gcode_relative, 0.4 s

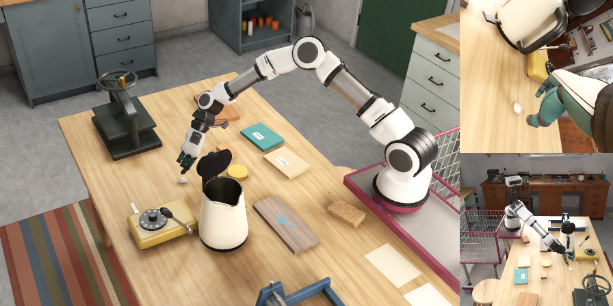R 803 -578 81, 35 -25 -90, 58 81 0, 29, tips 15 16 124, 15 77 125, 7 44 74, -10 41 66. Camera 1292 703 1239, -36 -69 -63, -89 46 0

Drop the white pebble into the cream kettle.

G91 G1 X1.6 Y0.0 Z-15.9 A0.2 B0.4 C-2.5 S24.7
M100 (thumb) -0.3 4.8 0.1
M100 (index) -0.2 -3.2 0.0
